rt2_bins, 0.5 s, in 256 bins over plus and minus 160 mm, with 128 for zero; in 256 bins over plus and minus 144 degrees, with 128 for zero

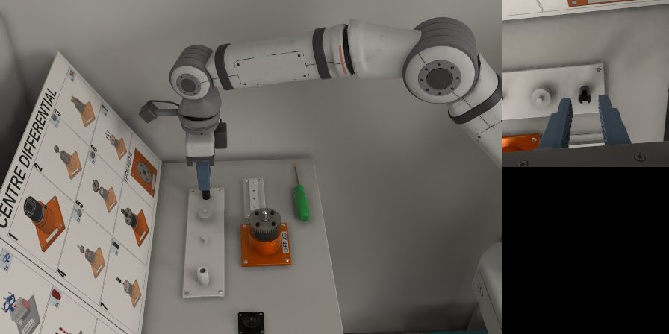R 691 -154 55, 1 0 -100, 3 -100 0, 27. Base. Camera 595 675 794, 1 -76 -65, -100 0 -2

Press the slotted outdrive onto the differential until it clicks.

0 128 128 111 128 128 128 192 128 128 128
